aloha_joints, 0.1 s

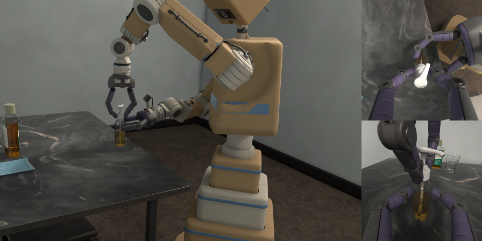R joints 36 5 -74 98 13 -32 119, 422 155 72, 61 77 -18, 79 -62 0, 29, tips 0 -23 145, 0 23 146. L joints 134 8 -132 96 -51 35 -157, 423 157 118, 0 0 -100, -88 -47 0, 18, tips 0 16 146, 0 -18 146. Torso joints 364. Camera -30 1351 460, 19 -95 -27, -98 -21 6
[2.333, 0.142, -2.300, 1.675, -0.891, 0.617, -2.733, 0.14, 0.000, 0.016, 0.146, 0.000, -0.018, 0.146, 0.625, 0.096, -1.300, 1.719, 0.226, -0.554, 2.071, 0.23, 0.000, -0.023, 0.145, 0.000, 0.023, 0.146, 0.364]

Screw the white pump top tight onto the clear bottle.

[2.333, 0.142, -2.301, 1.675, -0.892, 0.617, -2.732, 0.02, 0.000, 0.013, 0.145, 0.000, -0.014, 0.145, 0.624, 0.098, -1.301, 1.717, 0.224, -0.555, 2.072, 0.12, 0.000, 0.003, 0.133, 0.000, -0.015, 0.127, 0.364]
